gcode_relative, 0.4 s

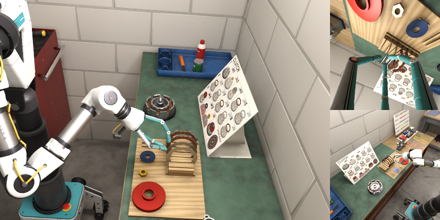R 565 -138 144, 71 0 -71, 0 100 0, 25, tips 0 -19 200, 16 9 200, -17 9 200. Base. Camera 531 -932 977, 2 77 -64, 100 2 7

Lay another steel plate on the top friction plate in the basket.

G91 G1 X22.8 Y0.7 Z-21.8 A0.0 B0.0 C0.0 S39.3
M100 (thumb) 0.0 -7.6 0.9
M100 (index) 6.0 4.1 0.0
M100 (middle) -6.0 3.4 -0.1
